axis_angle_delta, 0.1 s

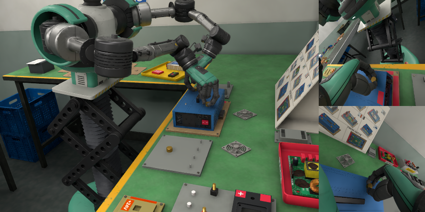R 485 -40 90, 1 0 -100, 95 -31 1, 8, tips 14 34 124, 26 55 125, 6 58 125, -10 42 56, -22 42 51. L 404 97 89, 1 0 -100, 80 61 1, 9, tips 16 -34 124, 24 -59 125, 7 -58 126, -10 -42 56, -22 -42 51. Base. Camera 681 -938 492, -36 84 -41, 93 36 -8

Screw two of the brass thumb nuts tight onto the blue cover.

right position: 0.1 -0.1 0.0; rotation: 0.00 0.32 -0.95 1.0; gripper: 0.0; thumb: 0.5 2.6 -1.0; index: -0.4 -1.3 -0.6; middle: 0.0 -1.0 -0.5; ring: 0.0 0.1 0.0; little: 0.1 0.0 0.0
left position: 0.0 0.0 0.0; rotation: 0.57 0.15 -0.81 0.7; gripper: 0.0; thumb: 0.2 -2.2 -0.9; index: -0.2 1.1 -0.5; middle: -0.1 1.3 -0.6; ring: 0.0 0.0 0.0; little: 0.0 0.0 0.0
